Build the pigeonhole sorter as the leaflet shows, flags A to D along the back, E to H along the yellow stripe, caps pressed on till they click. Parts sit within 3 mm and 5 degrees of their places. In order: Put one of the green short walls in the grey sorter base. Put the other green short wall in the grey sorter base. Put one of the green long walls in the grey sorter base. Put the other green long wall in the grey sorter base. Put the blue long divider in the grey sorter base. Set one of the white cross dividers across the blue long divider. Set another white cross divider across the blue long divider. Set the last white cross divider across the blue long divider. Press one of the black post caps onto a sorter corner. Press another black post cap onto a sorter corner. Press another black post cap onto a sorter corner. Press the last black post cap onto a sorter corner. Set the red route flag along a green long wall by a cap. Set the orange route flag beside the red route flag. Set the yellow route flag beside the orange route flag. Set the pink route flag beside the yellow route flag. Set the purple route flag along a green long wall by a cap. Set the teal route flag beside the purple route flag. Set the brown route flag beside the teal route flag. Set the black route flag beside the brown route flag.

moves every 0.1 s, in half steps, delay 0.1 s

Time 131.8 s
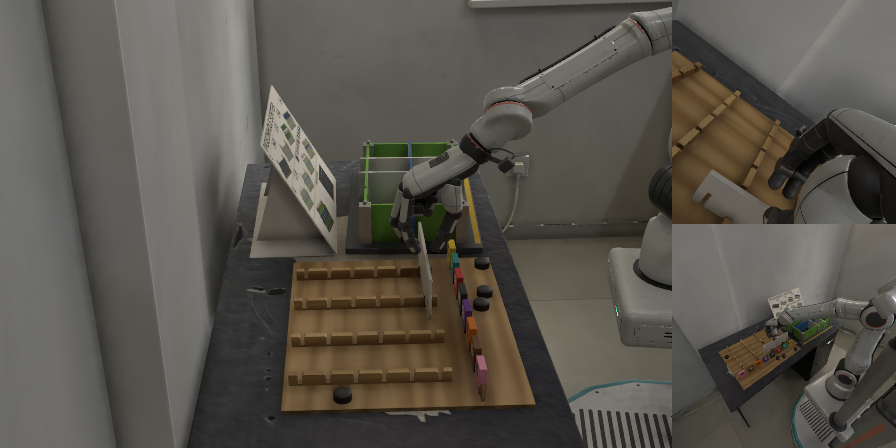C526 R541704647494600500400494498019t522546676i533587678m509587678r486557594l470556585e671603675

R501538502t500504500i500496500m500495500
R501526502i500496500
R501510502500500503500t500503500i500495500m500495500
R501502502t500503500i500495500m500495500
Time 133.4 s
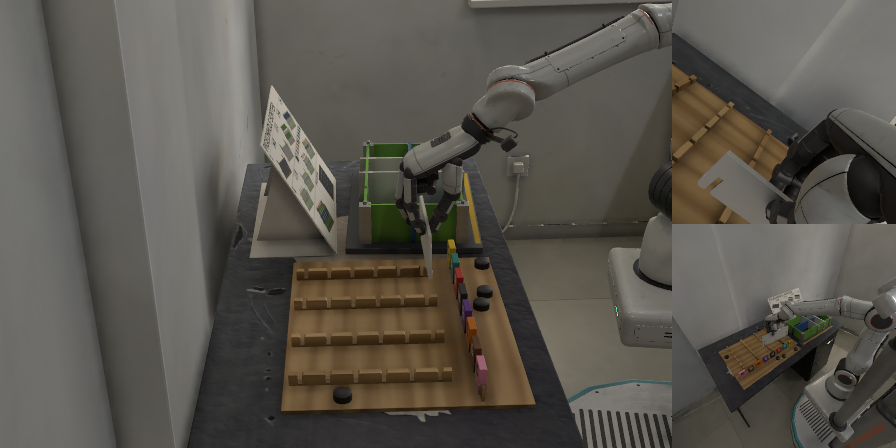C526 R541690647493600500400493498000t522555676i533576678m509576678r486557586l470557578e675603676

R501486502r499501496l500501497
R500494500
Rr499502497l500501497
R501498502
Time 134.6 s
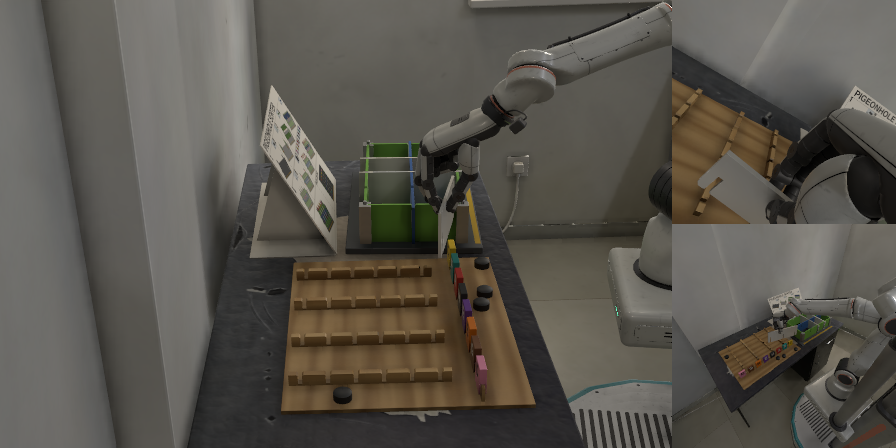C526 R553685660495600502403494524000t522555676i533576678m509576678r486561579l469559572e690605680

R537494566505538496500
R524494567505538496500
R517494568506538495500
R505494570506538495500
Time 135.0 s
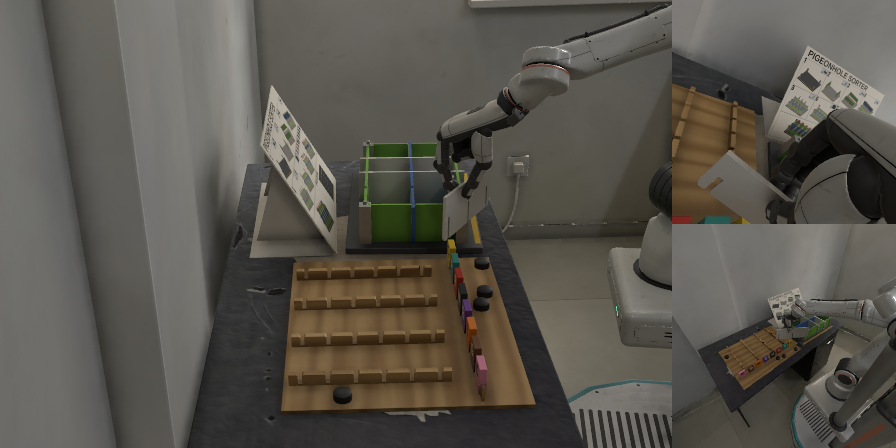C526 R560684672496600505412494547000t522555676i533576678m509576678r486561579l469559572e694606680

R495494571505538496500
R483494571505538496500
R474494571505538496500
R463494573505538496500
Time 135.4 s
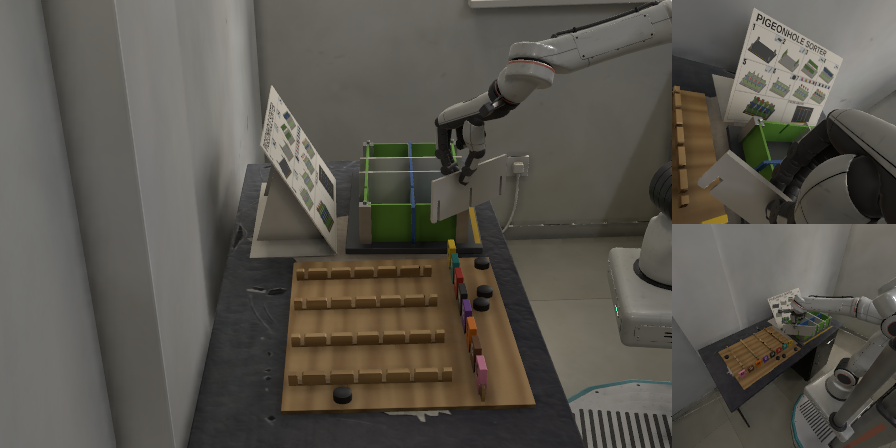C526 R560683687500600507429495570000t522555676i533576678m509576678r486561579l469559572e688605678

R453492574506538498500
R448492575506538498500
R447494573506538498500
R447494576506538498500
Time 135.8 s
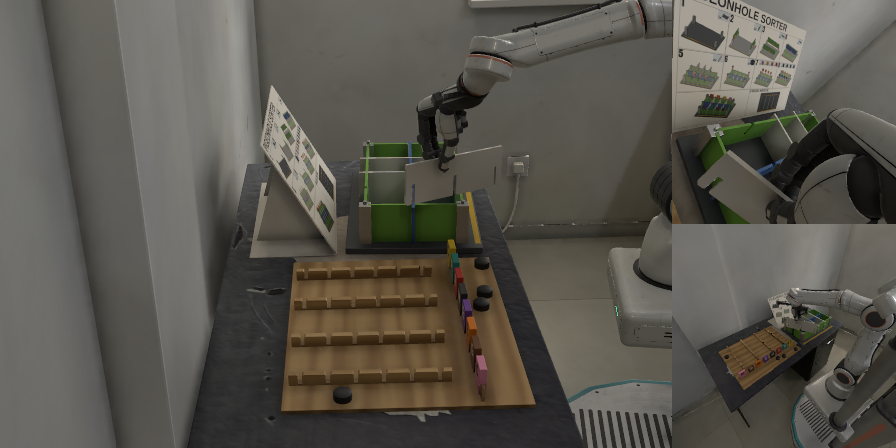C526 R549681705505600508454495589000t522555676i533576678m509576678r486561579l469559572e665604676

R446494574504538499500
R446494574504538499500
R449496572504536499500
R455502567504532499500
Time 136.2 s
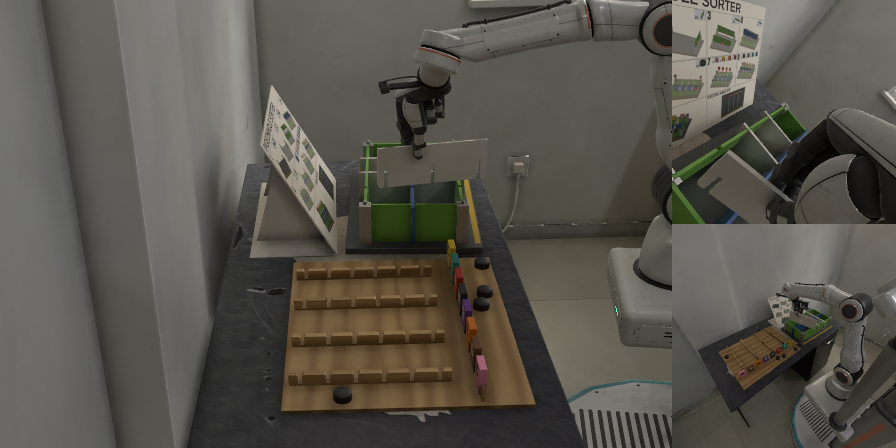C526 R537680720509599508482494598000t522555676i533576678m509576678r486561579l469559572e643609678

R462508557504528499500
R473516539504520499500
R487520522503510500500
R495512510
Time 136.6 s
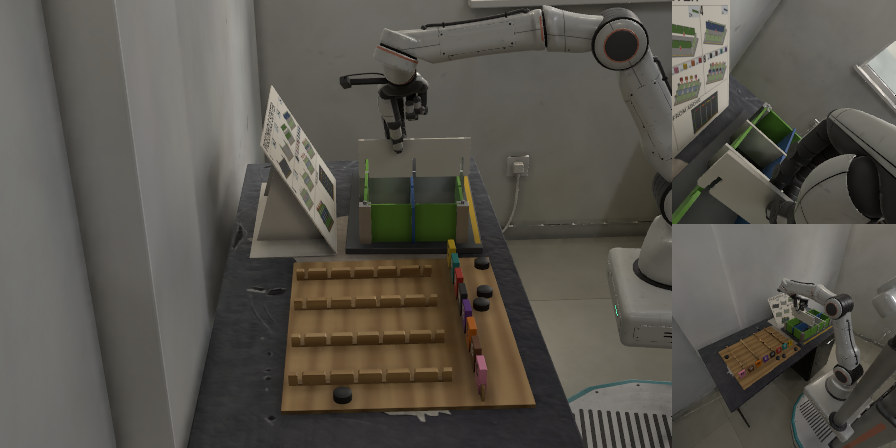C526 R530682730512599508499492600000t522555676i533576678m509576678r486561579l469559572e631614681

hold
R503498500500500500500
hold
hold
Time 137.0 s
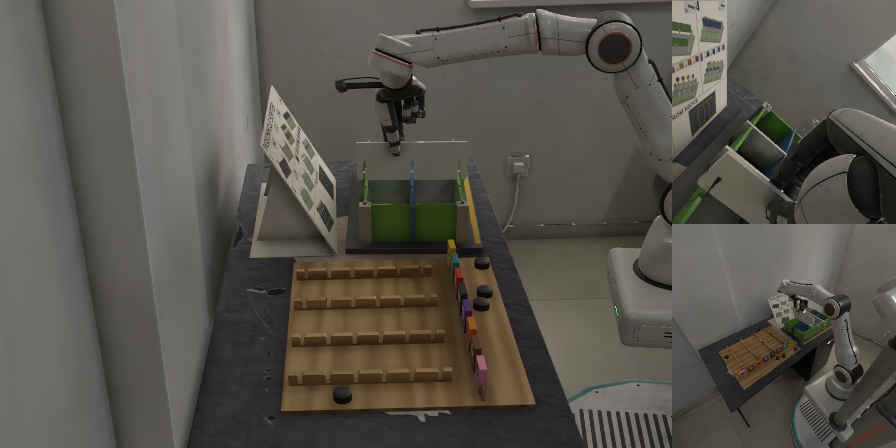C526 R529684732512599508501492600000t522555676i533576678m509576678r486561579l469559572e629615681

hold
hold
R502496499
R503496497
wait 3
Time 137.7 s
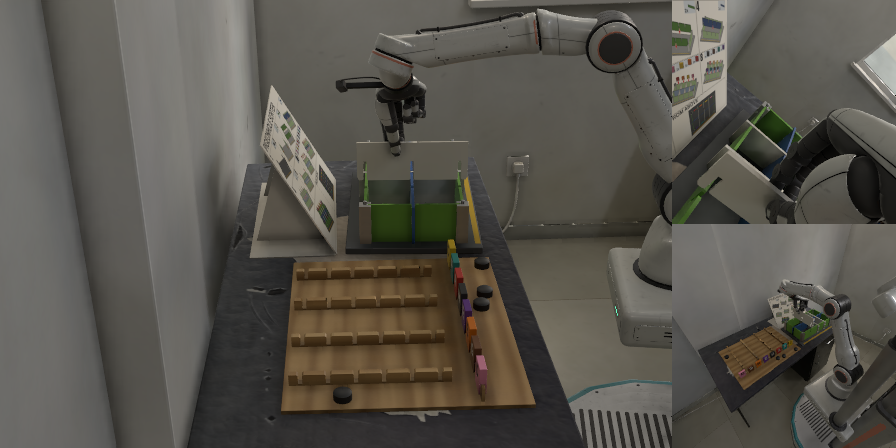C526 R530684731512599508501492600000t522555676i533576678m509576678r486561579l469559572e630615681

R501514502
R503530500
R503548500502500499500
R503552500
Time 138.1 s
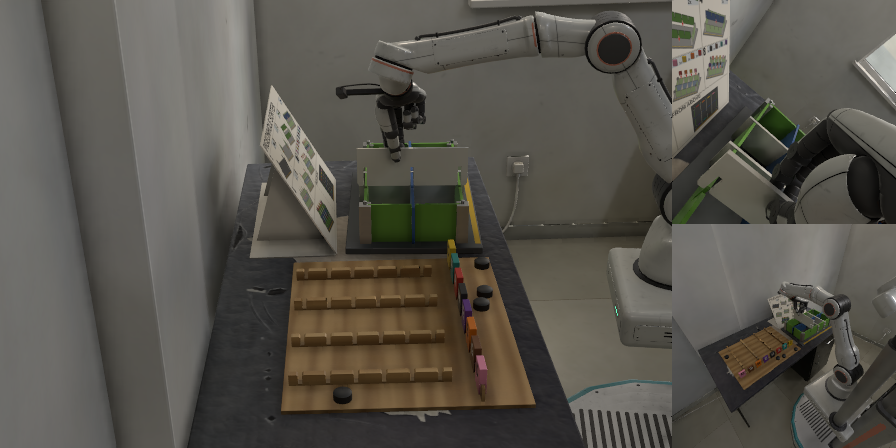C526 R530689731512599508500492600000t522555676i533576678m509576678r486561579l469559572e629615681

R501548502
R503536500
R503518500
hold
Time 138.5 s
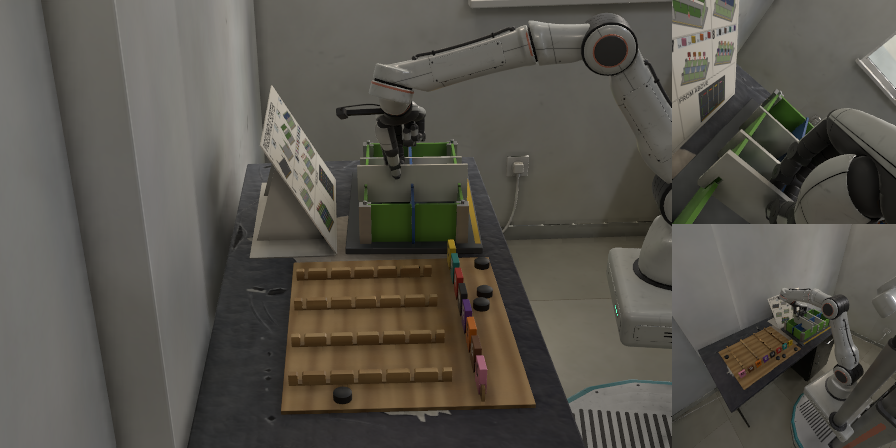C526 R530698731512599509500491600000t522555676i533576678m509576678r486561579l469559572e627616681

hold
R502506499
R500518500
R500528500
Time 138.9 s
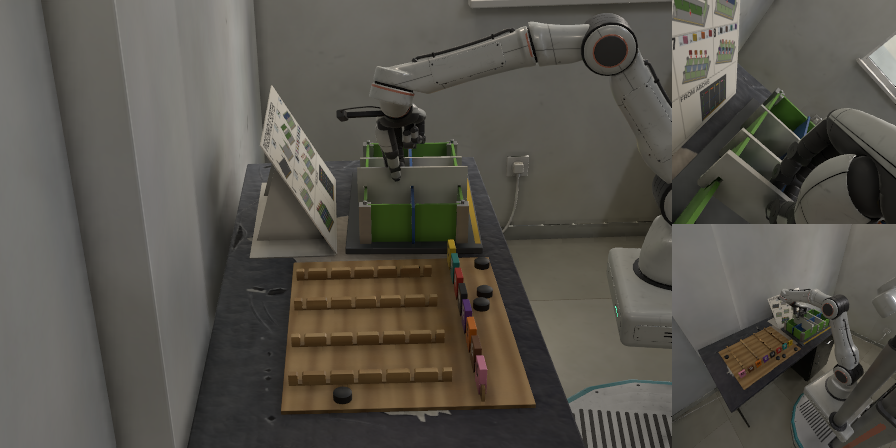C526 R530700731512599509500491600000t522555676i533576678m509576678r486561579l469559572e627616681

R501530502
R503534500501500502500
R503534500
R503528500t502525491i498488496m498487493
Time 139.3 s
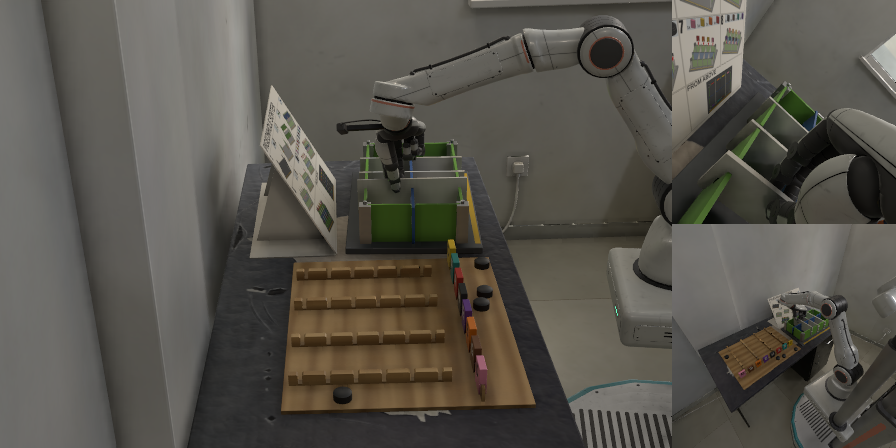C526 R530707731512599509500491600000t522555676i533576678m509576678r486561579l469559572e626617681

R503520500
R501510502
hold
hold
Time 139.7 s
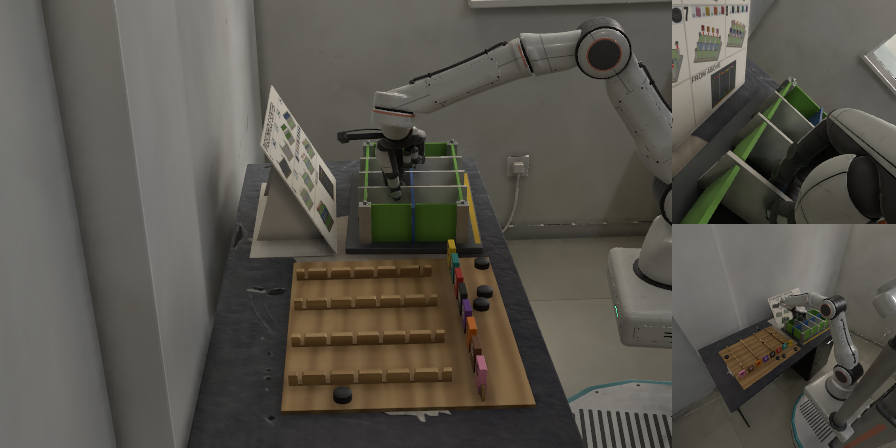C526 R530711731512599509501490600000t521554676i534576678m508576678r486561579l469559572e625618681

R502498499t502519493i498491497m500490495
Rt501507498i499497499m500497498
R503496500t500499500i500501500m500501500
R501494502t500499500i500501500
R501480502t500499500i500502500m500502500
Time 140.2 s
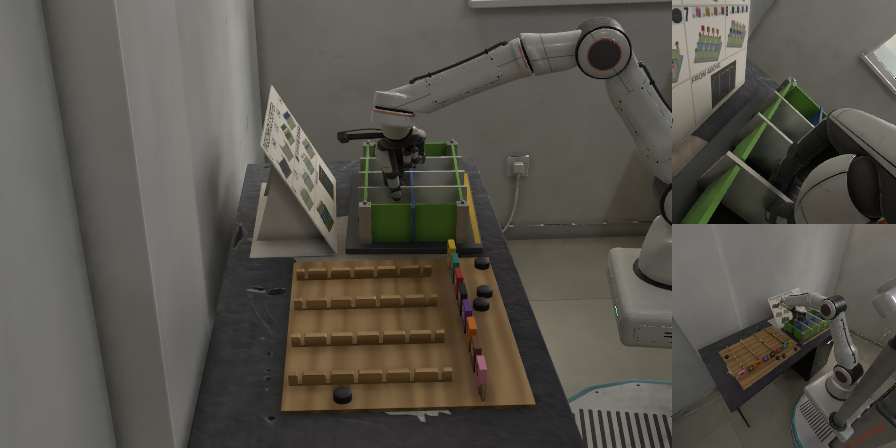C526 R530710731512599509501491600003t521552676i534577678m508577678r486561579l469559572e625618681

R505464496t500501500i500500499m500500499
R514450477498500501500t500498500i500503500m500503500
R524452455498500504500t500491499i501511500m500509500r500498505l501498504
R536466429498500504500t500486500i500516500m500515501l500498504
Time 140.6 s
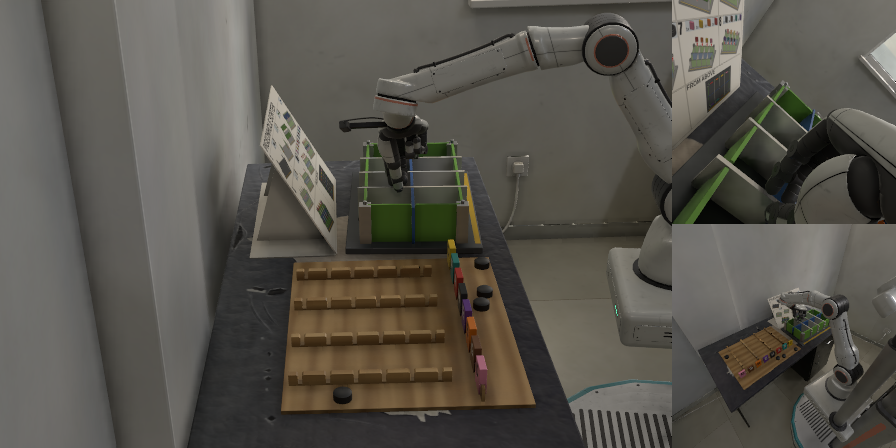C526 R531703728511599509501491600008t521551676i534580678m508580678r486561579l469559572e628616681

R547484411497498503500t500488500i500514500m501514500r500497509l501497508
R550496408495498504500r500499506l500499505
R554500407495500504500r500500505l500500504
R560500410494500502500r500500503l501500502
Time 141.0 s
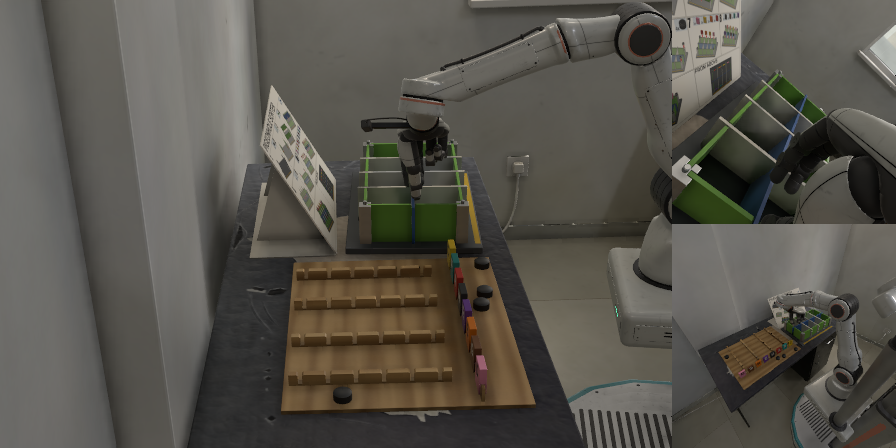C526 R541700710506600508500492600037t521538676i534596678m509595678r486558589l469556580e640610675

R567500412494498502500r500500503l501500502
R573498420493498504500r500500503l501500502
R580500427493500504500r500499502l500500502
R586508437494500502500r500499502
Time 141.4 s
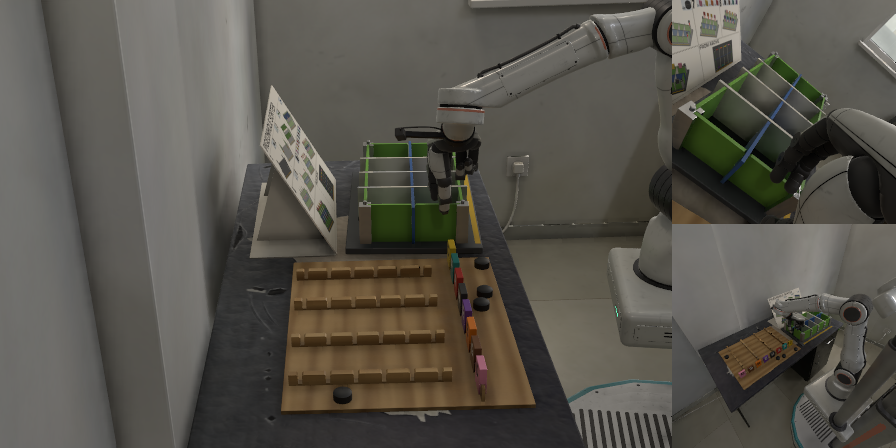C526 R555700691502600505499495600038t521537676i534596678m509596678r486558593l470556583e653606673

R587518447494500502500
R570538462l501499501
R548554473496500498500
R525552486
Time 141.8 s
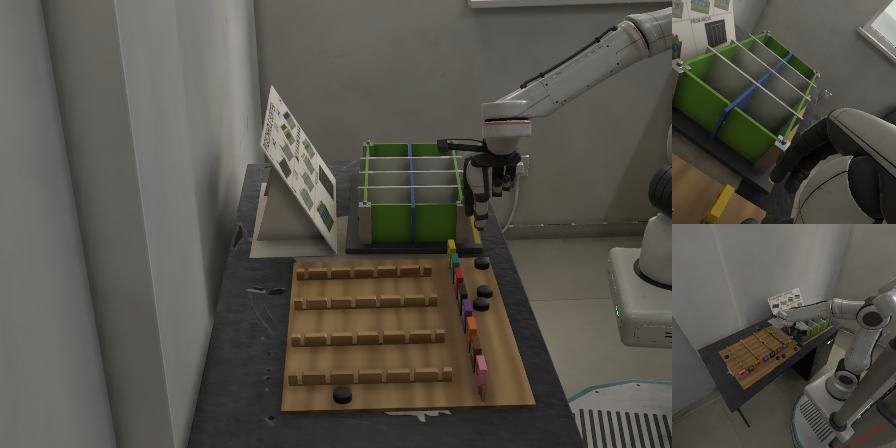C526 R571706681499600503499497600038t521537676i534596678m509596678r486557594l470555585e668604674

R512538495496500498500
R503518500
hold
R501498502
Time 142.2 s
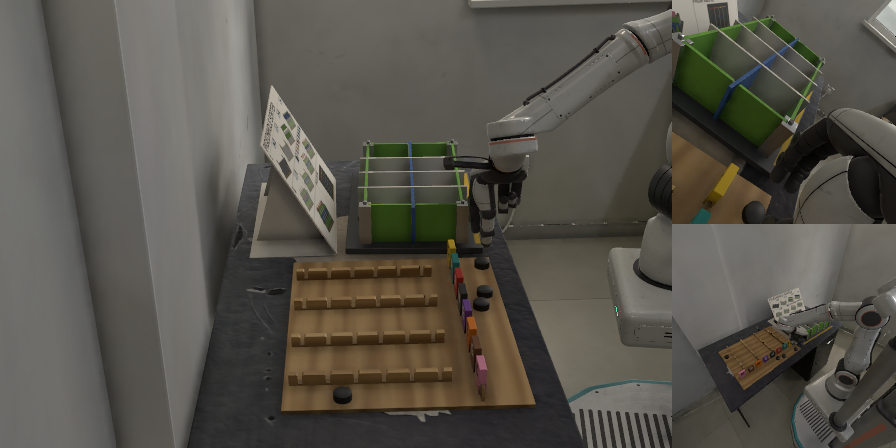C526 R573713680500600501499499600038t521537676i534596678m509596678r486557594l470555585e667604674

hold
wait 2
R498500501
hold
hold
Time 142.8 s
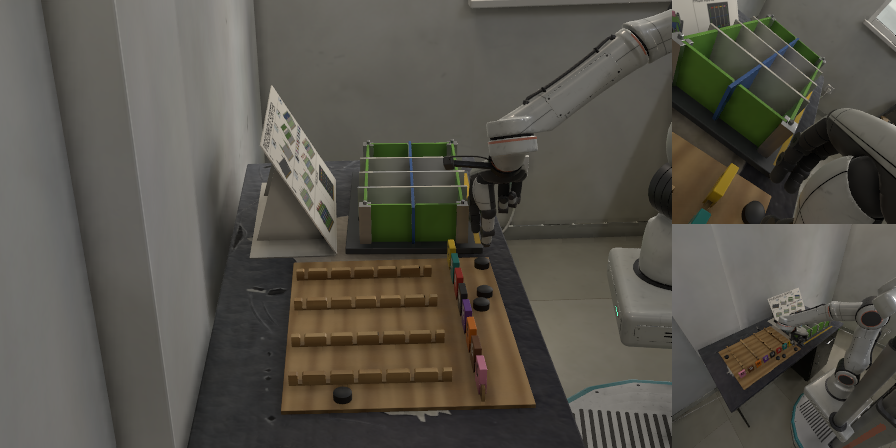C526 R573713680500600501499499600038t521537676i534596678m509596678r486557594l470555585e667604674

hold
R501514502
R500530503
R500542503
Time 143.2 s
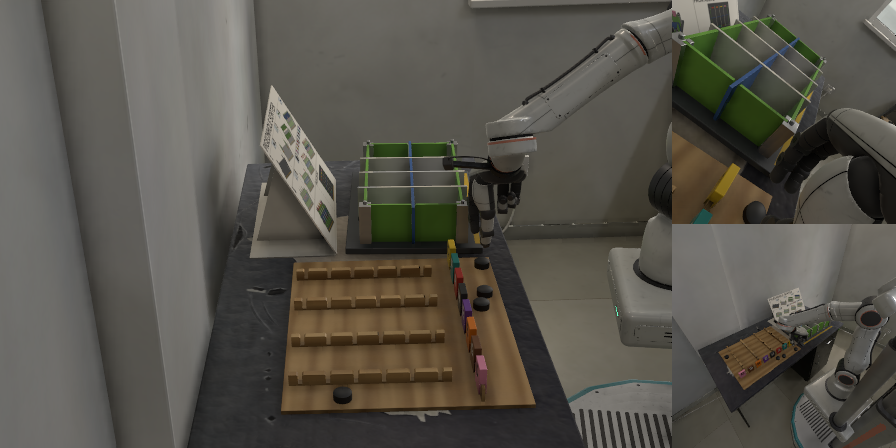C526 R573714680500600501499499600038t521537676i534596678m509596678r486557594l470555585e666604674

R501544502500498500500
R501544502
R500538500
R501530502
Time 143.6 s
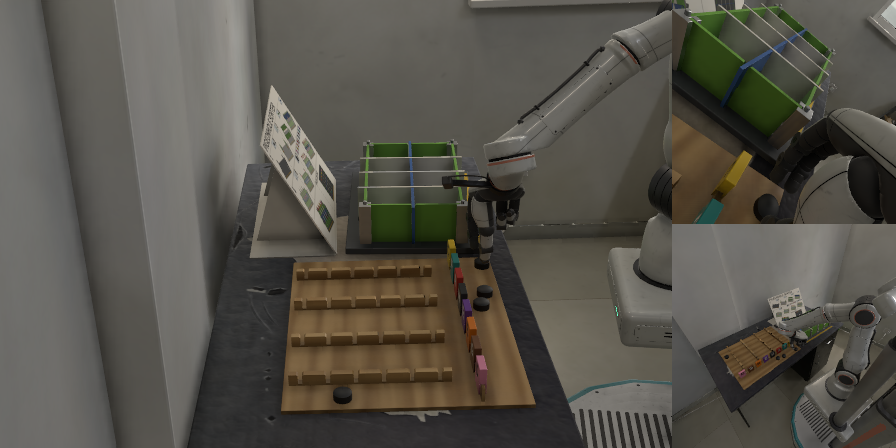C526 R573723680501600501498499600038t521537676i534596678m509596678r486557594l470555585e661604672

R501520502
R501510502
hold
hold
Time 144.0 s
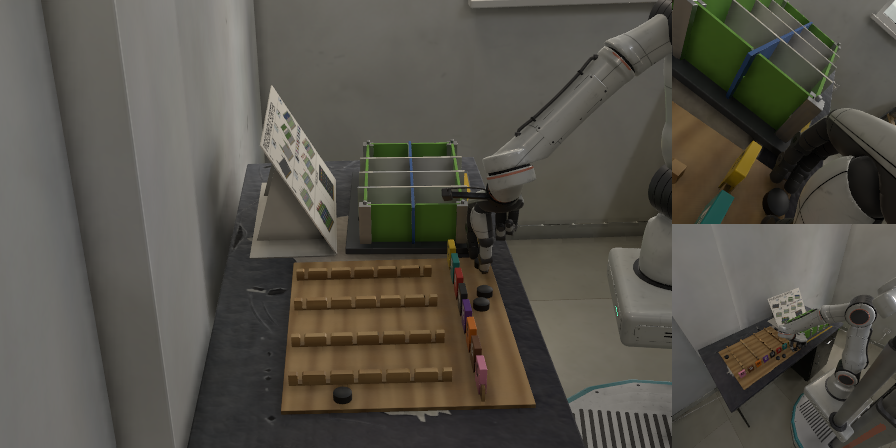C526 R573728680501600501498499600037t521537676i534596678m509596678r486557594l470555585e659605671

R501502502
Rt500500501
R501504502
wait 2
Rt501499500
Rt501504500i500497500m500498500
R501502502t501506500i500495500m500495500
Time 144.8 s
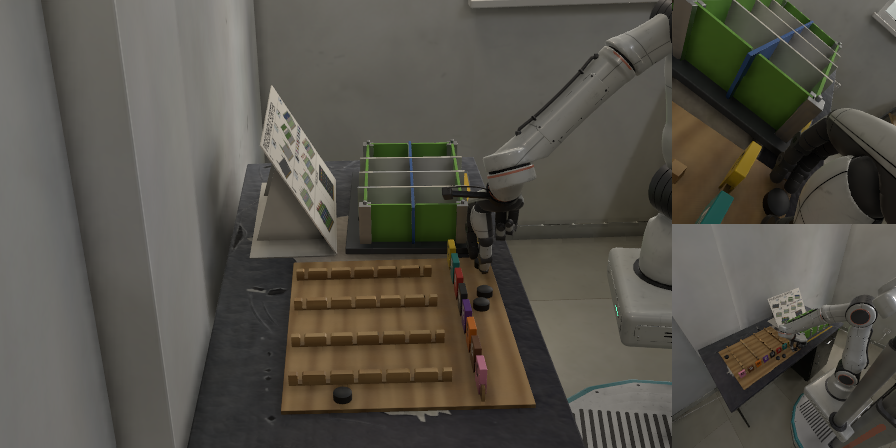C526 R573728680500600500498500600037t521537677i534596678m509596678r486557594l470555585e659605672

Ri500494500
R501502502t500507499i499494500m500495500
Rt500506499i499494500m500495500
Rt500501500i500494500m500500501
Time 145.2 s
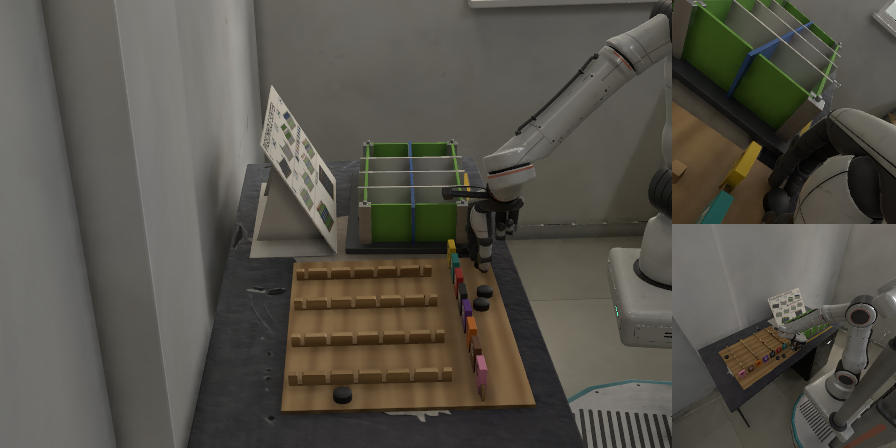C526 R573728680500600500498500600026t521542677i534589678m509590678r486557594l470555585e659605672

Rt500504499i500498499m500499499r500500499
Rt501510497i499497498m500497498r500501496l500501497
Rt501516496i499495498m500494497r500500496l501500496
Rt501516496i499493498m500494498r500500496l501501496
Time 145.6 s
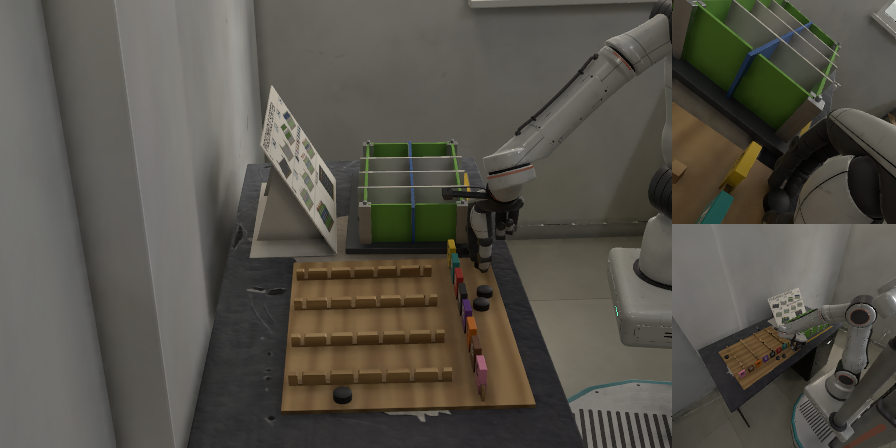C526 R573728680500600501498499600024t521543676i534588678m509589678r486557592l470556583e659605671

R501500502m500493498r500500496l501501496
R501488502r500500496
R501474502m499493497r500501496l500501497
R501456502r500501496l500501497
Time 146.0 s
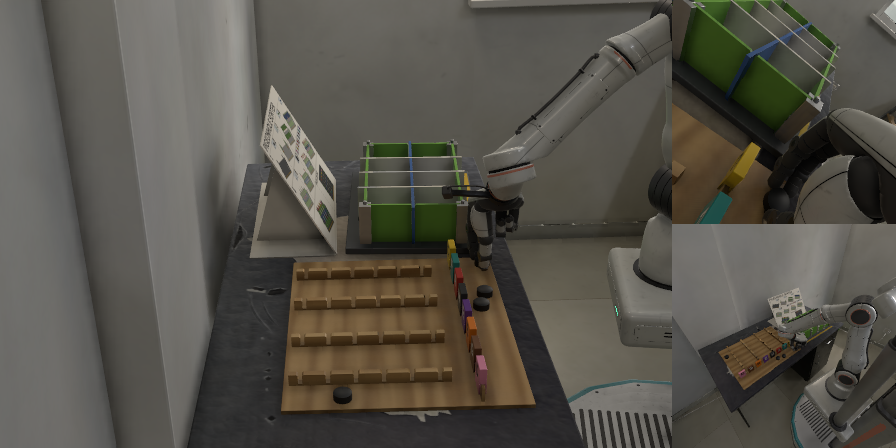C526 R573727680500600501498499600023t521544676i534587678m509589678r486557587l470557578e659605672

R501448502
R500456500r499501496l500501497
R500470500
R500484500
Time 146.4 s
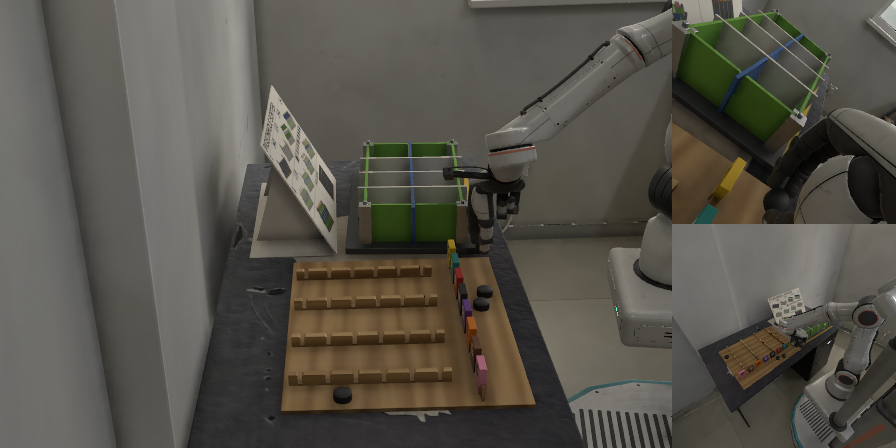C526 R573717680500600501498499600023t521544676i534587678m508589677r486558582l470558574e665604673

Rr500502498l500501498
hold
hold
R500480503
R497456508
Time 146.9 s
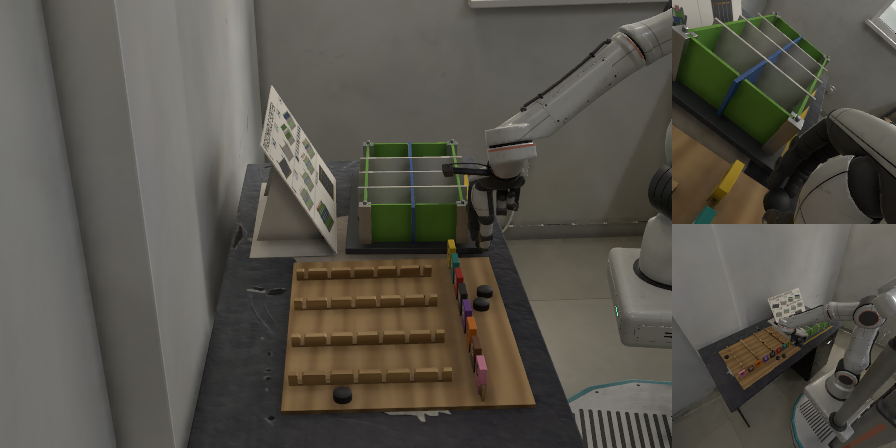C526 R573716680500600501498499600023t521544676i534587678m508589677r486560580l469559572e665604673

R484436522500496500500
R471430536500494500500
R454444557500490500500
R440462574500486500500
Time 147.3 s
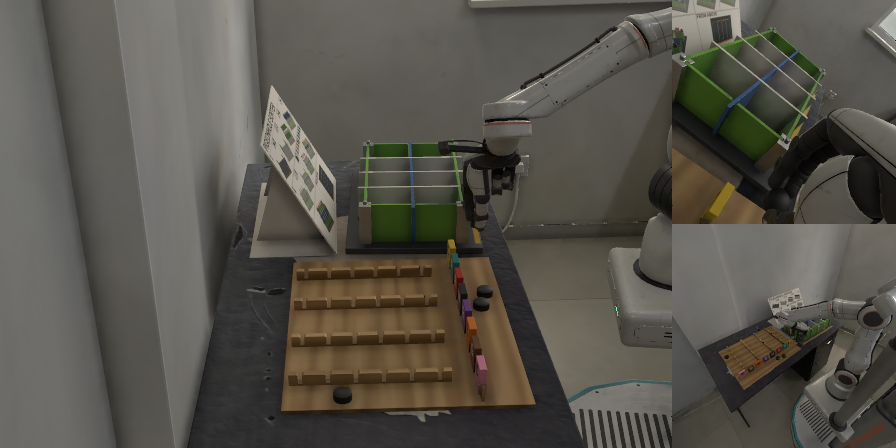C526 R568702685500600500495500600023t521544676i534587678m508589677r486560580l469559572e669604675

R435480584501486502500
R435490589501486502500
R440494593503486503500
R444496594503486503500
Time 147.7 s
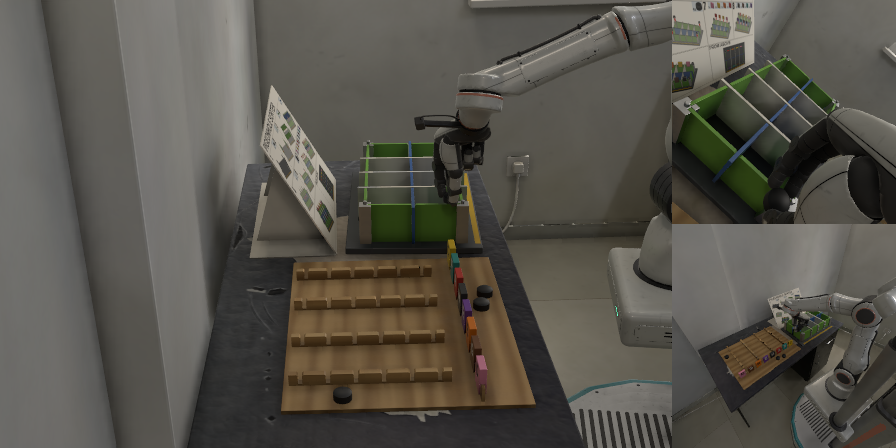C526 R554698703502600499484501599023t521544676i534587678m508589677r486560580l469559572e661604676

R449494596503484503500
R453494598503484503500
R455492601503486503500
R458494601503486503500
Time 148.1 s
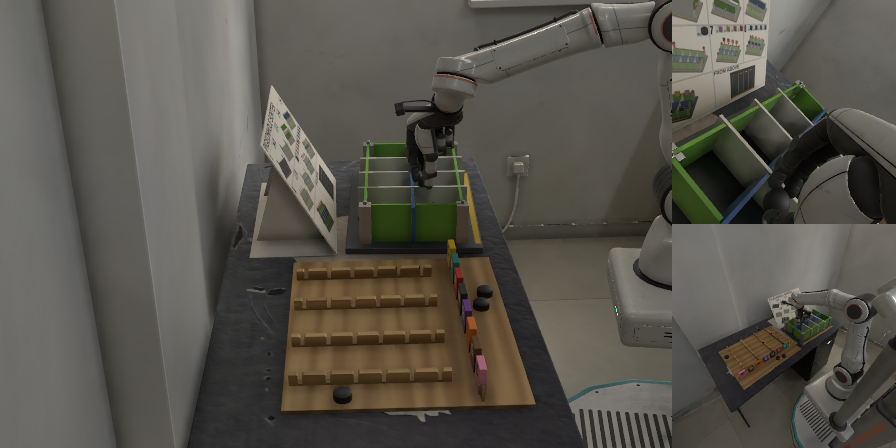C526 R544698721502600500473501596023t521544676i534587678m508589677r486560580l469559572e655605678

R461494604504484505500
R465494603504486505500
R465494603501486504500
R465494603501486504500
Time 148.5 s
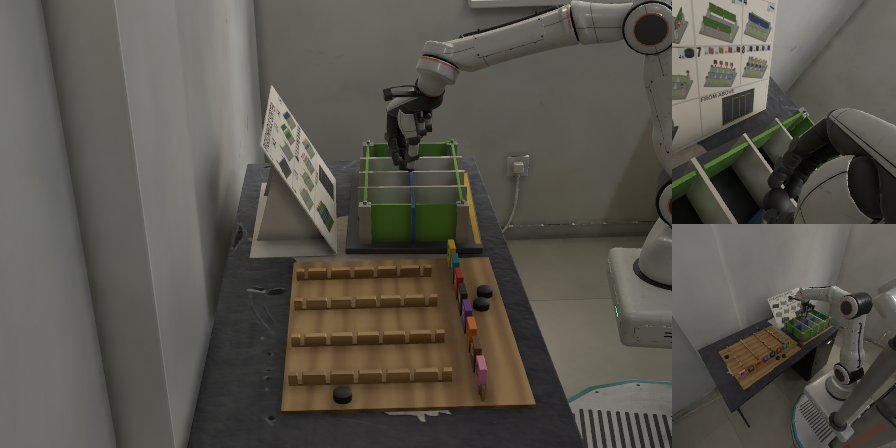C526 R535696743502600500463501593023t521544676i534587678m508589677r486560580l469559572e647608684

R466494604503486503500
R467492601503486503500
R465494603503486503500
R466494604503486503500
